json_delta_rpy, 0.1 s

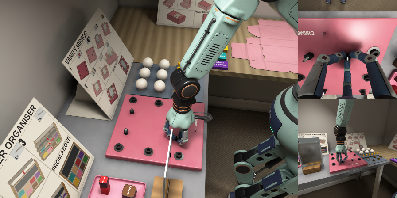R 410 158 39, 0 0 -100, 50 86 0, 12, tips 0 -13 146, 12 7 146, -13 7 146. Base. Camera 407 822 841, 12 -72 -68, -99 -17 1

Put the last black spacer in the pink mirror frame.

{"arm": {"grip": 0.00, "thumb": {"thumb_x": 0.0, "thumb_y": -3.0, "thumb_z": 1.0}, "index": {"index_x": 4.5, "index_y": 2.5, "index_z": 1.6}, "middle": {"middle_x": -5.5, "middle_y": 2.5, "middle_z": 2.5}}}
